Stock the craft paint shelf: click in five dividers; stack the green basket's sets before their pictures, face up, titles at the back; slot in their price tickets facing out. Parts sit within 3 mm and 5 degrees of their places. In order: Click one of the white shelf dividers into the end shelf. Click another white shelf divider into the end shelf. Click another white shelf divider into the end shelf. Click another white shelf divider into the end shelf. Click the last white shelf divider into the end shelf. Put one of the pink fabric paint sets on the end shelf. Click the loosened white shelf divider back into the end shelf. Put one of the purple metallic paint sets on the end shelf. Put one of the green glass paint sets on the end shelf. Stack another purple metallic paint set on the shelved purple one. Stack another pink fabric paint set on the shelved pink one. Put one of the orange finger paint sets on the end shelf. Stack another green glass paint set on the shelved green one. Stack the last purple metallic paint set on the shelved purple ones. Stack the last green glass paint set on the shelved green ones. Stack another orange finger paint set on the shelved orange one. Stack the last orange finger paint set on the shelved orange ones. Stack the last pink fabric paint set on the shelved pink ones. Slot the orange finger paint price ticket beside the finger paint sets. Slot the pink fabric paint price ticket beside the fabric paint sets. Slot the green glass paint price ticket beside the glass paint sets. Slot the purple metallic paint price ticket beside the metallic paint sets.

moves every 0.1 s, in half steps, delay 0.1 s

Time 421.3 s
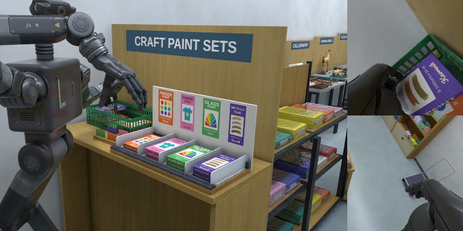C514 R464548472500600500599500486096t515488623i521606624m504606625r487607622l472604602e368504442 L399624769495600494574500432059t515503624i515404625m506455563r490458556l478458551e377591690

L517428462500530500500
L526450445500546500500
L532476428498560500500e444528466
L537490418500570500500e437532457
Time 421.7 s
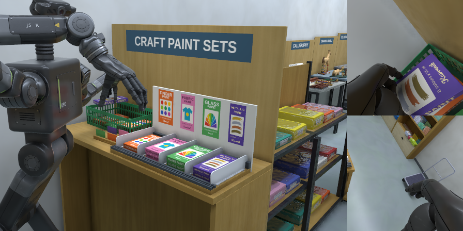C514 R464549472500600500599500486096t515488623i521606624m504606625r487607622l472604602e368504442 L402610763494600496559500419059t515503624i515404625m506455563r489458556l478458551e372591688

L538498412500576500500e436532451
L540498411500578500500e442530450
L540498411498578498500e448524453
L540500411498576498500e452520455
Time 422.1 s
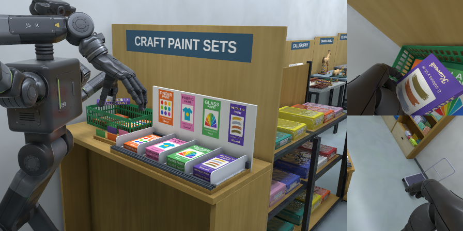C514 R464548472500600500599500486096t515488623i521606624m504606625r487607622l472604602e368504442 L408609747492600500513501401059t515503624i515404625m506455563r489458556l478458551e360597680

L540500411498576498500e456516456
L540500413498576500500
L540498413498578498500
L540500415498578498500t501483502r500499500
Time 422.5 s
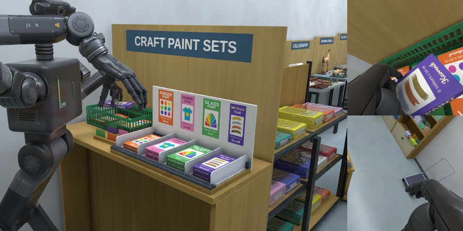C514 R464548472500600500599500486096t515488623i521606624m504606625r487607622l472604602e368504442 L416609729493600503461500408059t515503624i515404625m506455563r489458556l478458551e352600671

L540500413498578498500
L542500413498576498500
L542500413498576498500
L542500413498578498500
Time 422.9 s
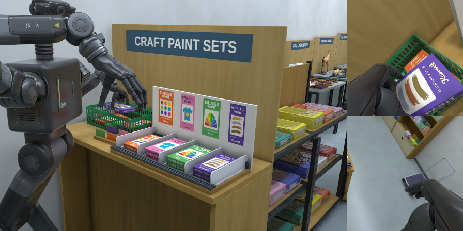C514 R464549472500600500599500486096t515488623i521606624m504606625r487607622l472604602e368504442 L424610712496600506420500440059t515503625i515404625m506455563r490457556l478458551e346601666

L540500415498578498500
L540498415498578498500
L542500415498576500500
L542500415498576500500
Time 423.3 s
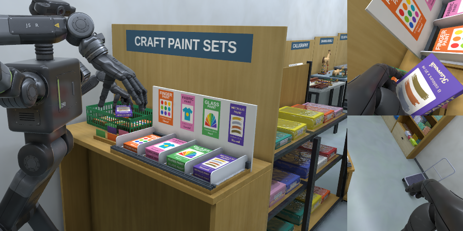C514 R464549471500600500599500486096t515488623i521606624m504606625r487607622l472604602e368504442 L431610695500600507401501489059t516503625i515404625m506455563r490457556l478458551e345599667

L544500415498574500500
L548500414496568497500
L559502411496554497500
L571506409498540498500
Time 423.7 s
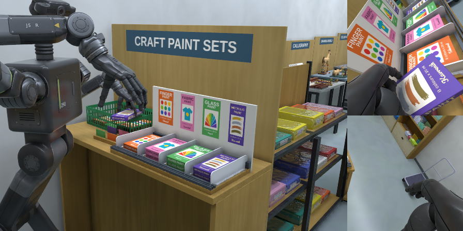C514 R464549471500600500599500486096t515488623i521606624m504606625r487607622l472604602e368504442 L440610678504600506408501539059t516503625i515404625m506455563r490457556l478458551e351597673

L585508407498522498500
L598508404499510496500
L604508403
L606510403497500495500
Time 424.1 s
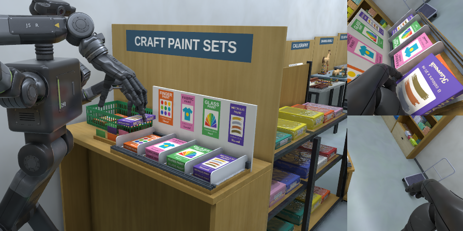C514 R464549472500600500599500486096t515488623i521606624m504606625r487607622l472604602e368504442 L455612660506600504417502556059t516503625i515404625m506455563r490457556l478458551e365596683

L606510403
L604510405497500495500e631474528
L594506414499500496500e627478513
L590504419e622496492
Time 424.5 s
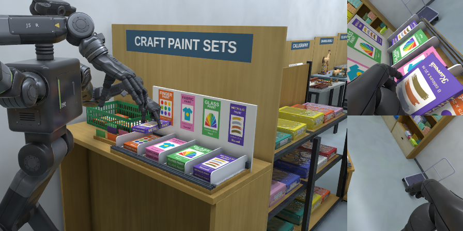C514 R464549472500600500599500486096t515488623i521606624m504606625r487607622l472604602e368504442 L475615641507600503418504557059t516503625i515404625m506455562r490457556l478458551e390591691

L587502423500500498500e619530460
L594500416500504500500e623556428
L601500407500506500500e628558408
L604500401500506500500
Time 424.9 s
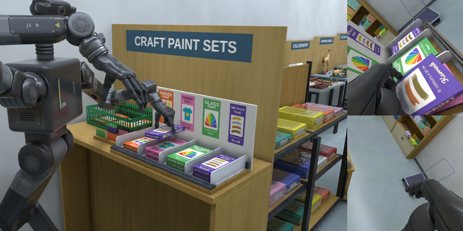C514 R464548472500600500599500486096t515488623i521606624m504606625r487607622l472604602e368504442 L493616625507600503419504558059t516503625i515404625m506455562r490457556l478458551e414595685

L607500399500506500500
L607498399500506500500
L607498399500508500500
L605500399500508500500
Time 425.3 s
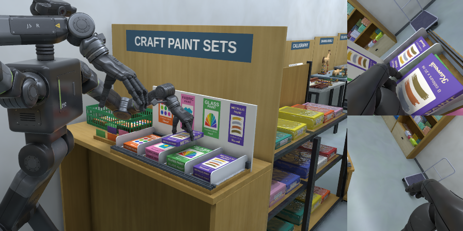C514 R464549471500600500599500486096t515488623i521606624m504606625r487607622l472604602e368504442 L514617605506600504422503562059t516503625i515404625m506455563r490457556l478458551e438601665

L604500403500506500500
L600502407502506502500
L590506415
L572510431500504500500
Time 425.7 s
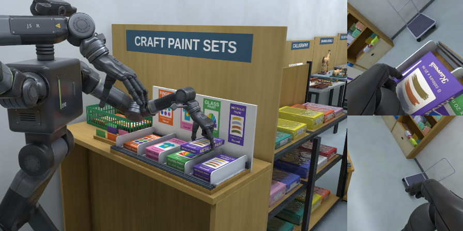C514 R464549471500600500599500486096t515488623i521606624m504606625r487607622l472604602e368504442 L534618586504600505425500566059t516503625i515404625m506455563r490457556l478458551e455596643

L551514452
L528514475
L511510493498500498500
L502504502
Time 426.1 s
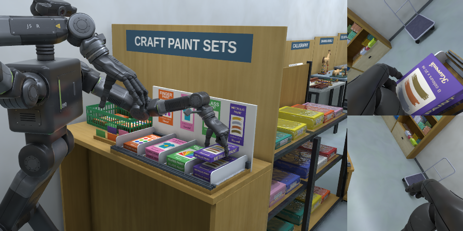C514 R464549471500600500599500486096t515488623i521606624m504606625r487607622l472604602e368505442 L545621574504600505427499568059t516503625i515404625m506455563r490457556l478458551e462590629

hold
hold
hold
hold
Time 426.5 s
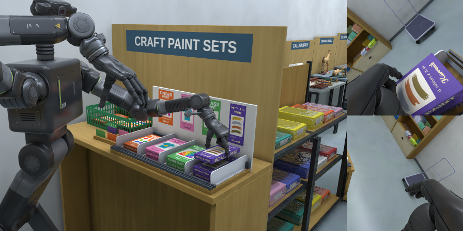C514 R464549471500600500599500486096t515488623i521606624m504606625r487607622l472604602e368505442 L546622575505600505427500568059t516503625i515404625m506455562r490457556l478458551e462590629

hold
L495496503
L495498505
hold
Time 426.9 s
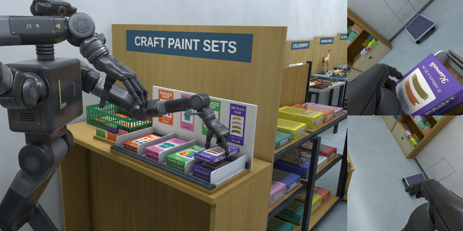C514 R464549471500600500599500486096t515488623i521606624m504606625r487607622l472604602e368505442 L546622574505600504427500568059t516503625i515404625m506455562r490457556l478458551e462590629

hold
L497496504
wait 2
L498500502
L500506502502500498500
L500518500504500499500
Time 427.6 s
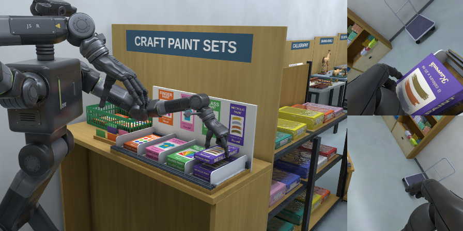C514 R464549471500600500599500486096t515488623i521606624m504606625r487607622l472604602e368505442 L545622575505600504427500568059t516503625i515404625m506455562r490457556l478458551e462590629

L500528500504500499500
L498530502502500498500
L498526502
L498514502
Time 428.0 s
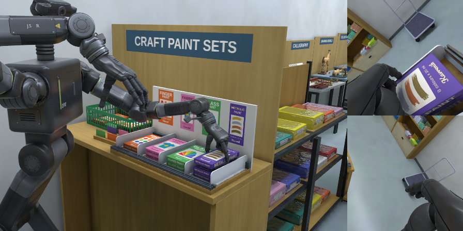C514 R464549471500600500599500486096t515488623i521606624m504606625r487607622l472604602e368505442 L546628575505600507427499568059t516503625i515404625m506455563r490457556l478458551e461592628

L498508502
hold
hold
hold
